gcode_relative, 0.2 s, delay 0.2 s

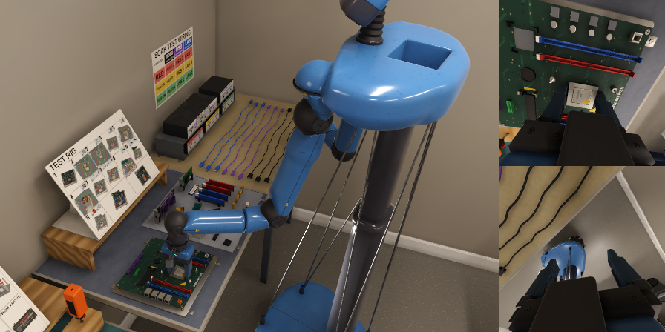R 360 -411 96, 0 0 -100, -29 -96 0, 94. L 350 520 30, 0 0 -100, -97 -25 0, 55. Base. Camera -344 1247 1178, 42 -70 -58, -83 -55 5

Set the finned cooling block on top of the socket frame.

T2 G91 G1 X1.7 Y-2.7 Z23.9 A0.0 B0.0 C1.0 S58.2
